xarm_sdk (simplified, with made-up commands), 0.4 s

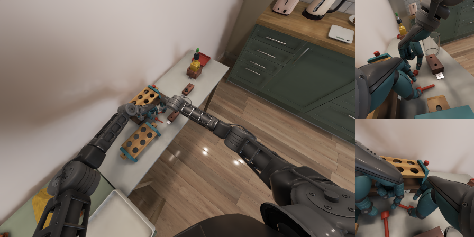R 651 -85 923, 1 28 -96, 100 -6 0, 14, tips 15 26 124, 15 67 125, 6 44 75, -10 40 66. L 615 -18 922, -22 -17 -96, -62 78 0, 15, tips 15 -26 125, 15 -68 126, 7 -44 74, -10 -40 67. Base. Camera 217 -23 1655, 40 -16 -90, -38 -92 0
right.set_servo_cartesian([650.9, -85.0, 923.4, -179.9, -16.0, 86.7])
right.set_gripper_position(127)
right.move_thumb(15.3, 26.1, 124.3)
right.move_index(15.2, 67.1, 125.3)
right.move_middle(6.1, 43.6, 74.5)
right.move_ring(-10.3, 40.3, 66.3)
left.set_servo_cartesian([614.5, -18.3, 922.5, 180.0, -16.1, -141.4])
left.set_gripper_position(130)
left.move_thumb(14.9, -26.0, 124.5)
left.move_index(14.9, -67.7, 125.7)
left.move_middle(6.5, -43.6, 74.0)
left.move_ring(-9.9, -40.2, 66.5)
base.move(0.0, 0.0, 0.0)

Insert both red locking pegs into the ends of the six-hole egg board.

right.set_servo_cartesian([649.7, -85.7, 889.0, -179.9, -16.0, 86.2])
right.move_thumb(15.1, 26.4, 125.1)
right.move_index(14.6, 67.1, 125.1)
right.move_middle(6.0, 43.6, 74.7)
right.move_ring(-10.3, 39.6, 65.7)
left.set_servo_cartesian([613.2, -18.8, 888.6, 180.0, -16.2, -141.2])
left.move_thumb(14.5, -26.5, 124.8)
left.move_index(14.7, -67.8, 125.7)
left.move_middle(5.7, -43.7, 73.8)
left.move_ring(-9.9, -40.8, 66.1)
